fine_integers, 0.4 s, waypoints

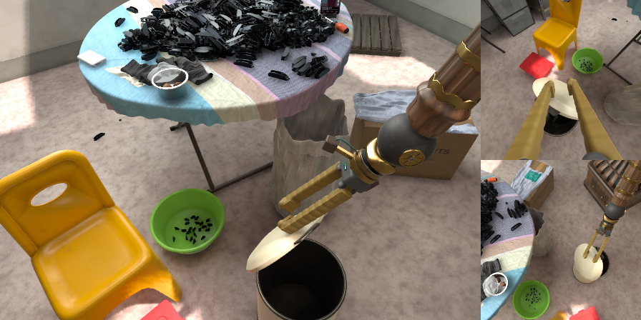R 835 557 579, 49 33 -80, 56 -83 0, 36. Camera 598 956 1265, 47 -49 -73, -76 -65 -5
83457,55680,57933,-26990,-8302,-8917,3642

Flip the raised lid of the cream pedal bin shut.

78187,56275,55916,-26788,-8787,-8736,3642
